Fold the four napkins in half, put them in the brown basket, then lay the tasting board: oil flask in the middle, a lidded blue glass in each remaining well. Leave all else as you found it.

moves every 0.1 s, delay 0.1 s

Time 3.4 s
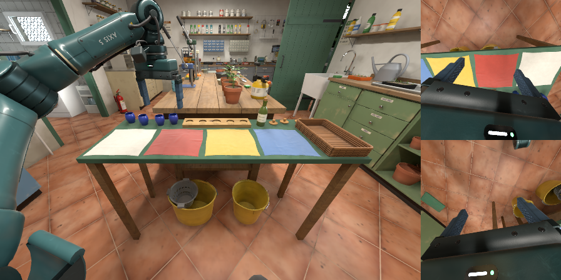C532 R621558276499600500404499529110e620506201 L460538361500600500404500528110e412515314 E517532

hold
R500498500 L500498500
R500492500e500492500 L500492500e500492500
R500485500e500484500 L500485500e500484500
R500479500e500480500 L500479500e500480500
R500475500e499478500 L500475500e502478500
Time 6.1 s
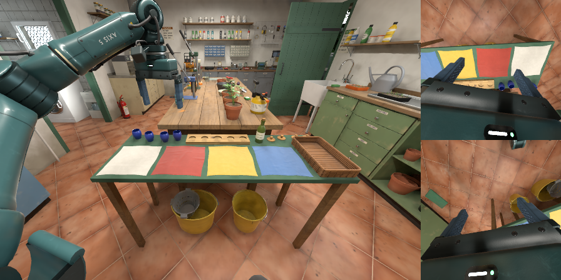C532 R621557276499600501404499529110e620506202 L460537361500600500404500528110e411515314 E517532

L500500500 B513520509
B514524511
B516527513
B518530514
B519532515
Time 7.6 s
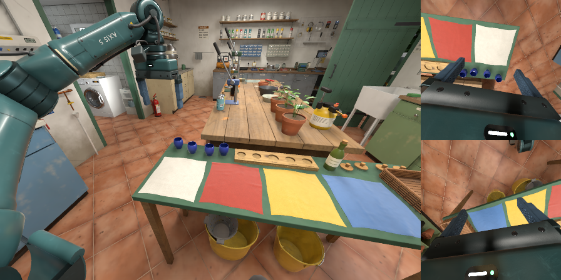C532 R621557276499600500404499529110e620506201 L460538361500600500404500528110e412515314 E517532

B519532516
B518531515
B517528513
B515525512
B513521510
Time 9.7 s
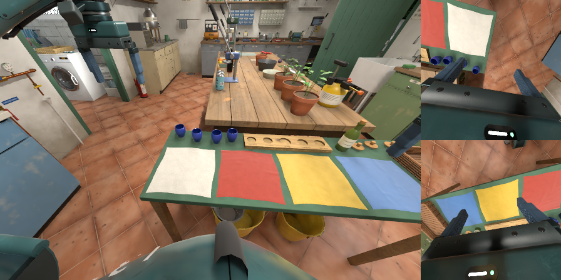C544 R604553309499600500400499503110e623502236 L426533348500600500400500502110e392511290 E501544

hold
hold
hold
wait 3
L500500500500499500500
L500501500500498500500
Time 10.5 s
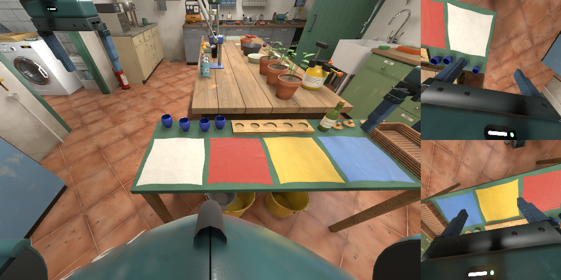C545 R602553311499600500400499501110e623502239 L423533347500600500400500499110e391511288 E500545

L500502501500496500500
L500503501500494500500
L501504501500492500500
L501505501500490500500
L501506501500488500500
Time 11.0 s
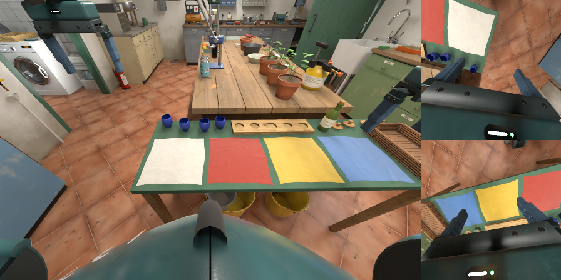C545 R602553311499600500400499501110e623502239 L423534347500600500401500488110e390511288 E500545

L500506501500487500500
L500507502500485500500
L501508502500483501500e500506503
L501508502500482501500e500507503
L501509502500480500500e499506502
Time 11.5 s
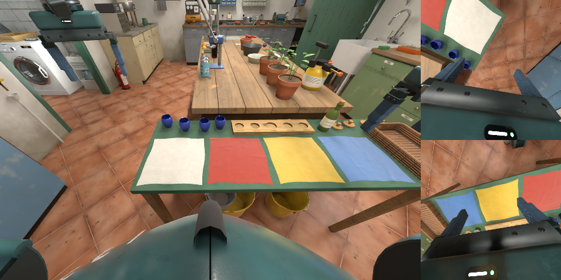C545 R602553311499600500400499501110e623502239 L424538348499600500408499460110e390514289 E500545

L501510501500478500500e498506501
L502510501500477500500e499506502
L502511502500476500500
L502512503500475500500
L501513502500473501500
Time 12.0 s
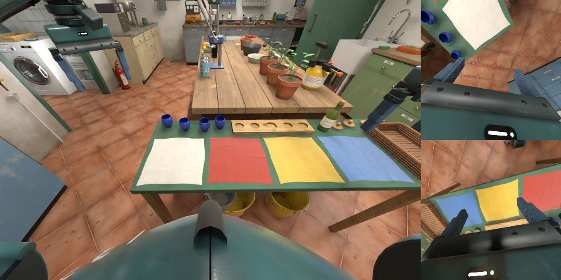C545 R602553311499600500400499501110e623501239 L425544349499600499438499422110e390517289 E500545

L501513501500472501500
L502513501501471500500e498509502
L502514502501469500500e498511502
L502514502500469500500e499509502
L502514501500468501500e498508500
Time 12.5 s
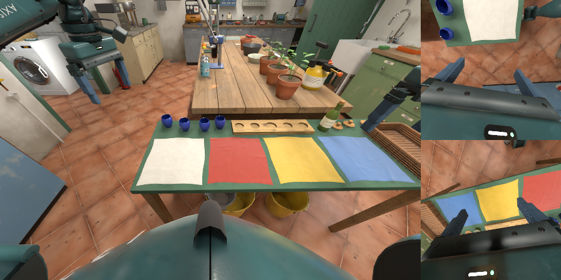C545 R602553311499600500400499501110e623502239 L426552350498600499490499401110e389521290 E500545

L503515500501467501500e498508501
L503515500501467500500e498508501
L502515501501466500500e498508500
L502515501501466500500e498509500
L503515500500466500500e499509501
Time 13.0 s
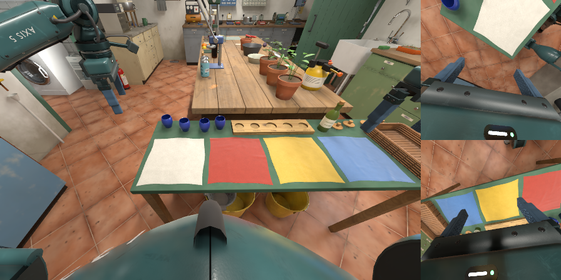C545 R602553311499600500400499501110e623502239 L427560350498600499546501411110e388526291 E500545

L503515499500466500500e499508501
L502515499501466501500e499508501
L502515499501465501500e499508501
L503515499501466500500e498507499
L503514499501466500500e498508499
